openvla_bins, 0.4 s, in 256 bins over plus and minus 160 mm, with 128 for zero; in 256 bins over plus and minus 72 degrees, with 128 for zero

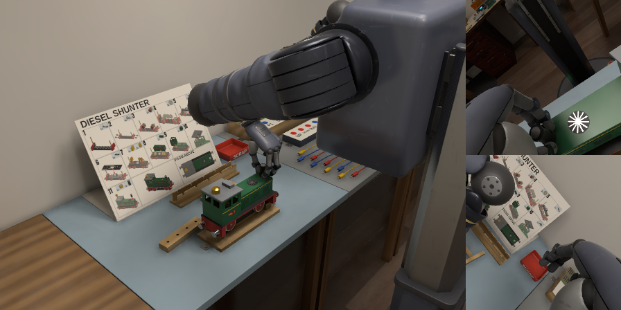R 182 -215 1318, 0 88 48, -93 -18 32, 78, tips 15 0 124, 24 93 126, 7 93 126, -10 40 66, -21 39 59. L 82 46 1260, -1 88 48, -76 -32 57, 13, tips 15 -33 124, 24 -60 125, 6 -61 125, -10 -43 56, -22 -41 51. Base. Camera 774, 0 -88 -48

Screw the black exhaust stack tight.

128 128 128 128 128 128 207 128 128 128 128 128 128 128 128 128 128 128 128 128 128 128 128 123 125 127 78 99 58 128 134 129 128 122 129 128 121 129 128 128 128 128 128 128 128 128 128
